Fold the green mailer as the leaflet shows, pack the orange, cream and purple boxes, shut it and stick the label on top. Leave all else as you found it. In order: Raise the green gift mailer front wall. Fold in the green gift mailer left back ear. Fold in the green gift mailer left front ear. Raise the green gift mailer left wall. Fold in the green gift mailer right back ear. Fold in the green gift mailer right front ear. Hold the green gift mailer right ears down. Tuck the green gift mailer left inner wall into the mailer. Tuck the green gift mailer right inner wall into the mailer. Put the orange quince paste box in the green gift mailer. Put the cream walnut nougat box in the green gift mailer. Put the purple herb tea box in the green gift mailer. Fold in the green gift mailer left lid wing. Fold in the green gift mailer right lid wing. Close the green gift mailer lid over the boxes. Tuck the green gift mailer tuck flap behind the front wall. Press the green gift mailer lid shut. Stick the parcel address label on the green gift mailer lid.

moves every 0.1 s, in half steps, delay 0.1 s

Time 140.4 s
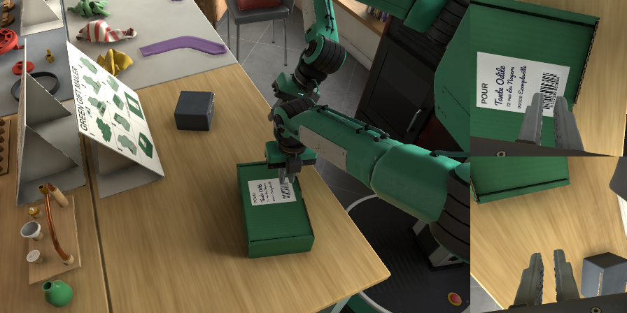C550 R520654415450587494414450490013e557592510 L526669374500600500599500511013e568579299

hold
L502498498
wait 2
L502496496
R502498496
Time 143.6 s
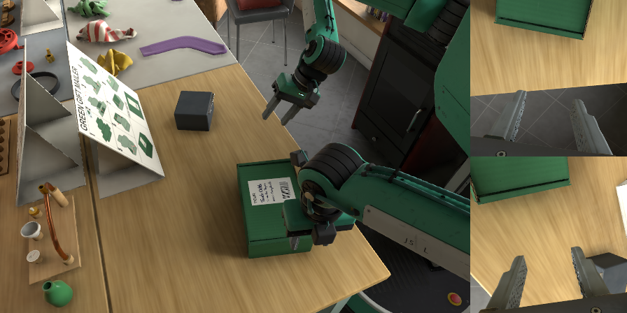C550 R520654415450587494414450490050e556592510 L530647321500600500599500511050e598572261

hold
hold
hold
hold
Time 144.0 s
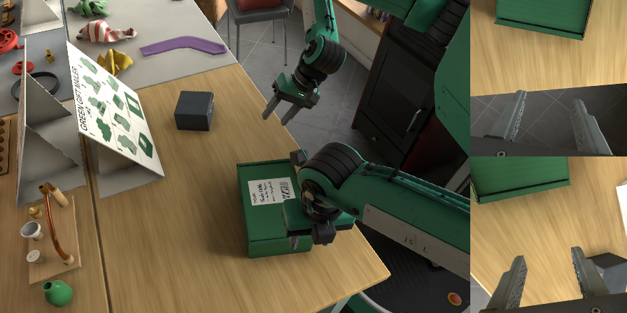C550 R520654415450587494414450490050e556592510 L530647321500600500599500511050e598572261

hold
hold
hold
hold
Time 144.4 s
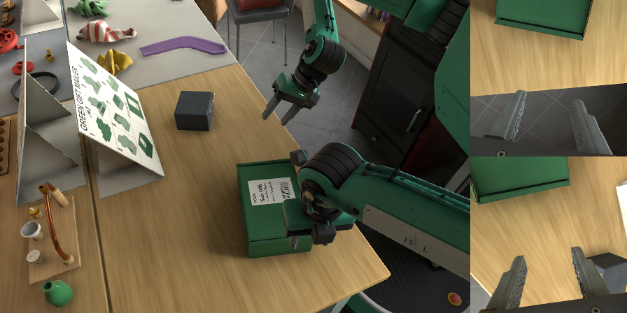C550 R520654415450587494414450490050e556592510 L530647321500600500599500511050e598572261

done
